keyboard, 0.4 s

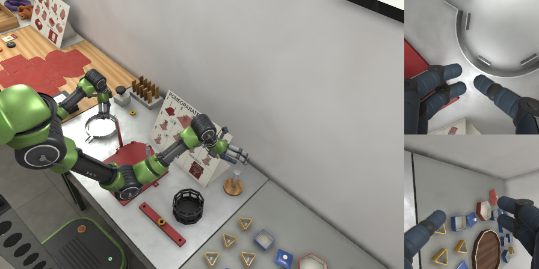R 209 982 733, 82 55 -16, 43 -78 -45, 60, tips 0 -39 146, 12 38 147, -12 38 147. L -417 1171 1130, 4 95 -31, 5 31 95, 10, tips 0 11 143, 12 -19 145, -12 -13 145. Base. Camera 1291, 5 75 66, 100 -6 0

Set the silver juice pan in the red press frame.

L> a27 f27 w70 k3 e2 j2 z8 thumb 0 2 0 index 0 3 1 middle 0 0 1
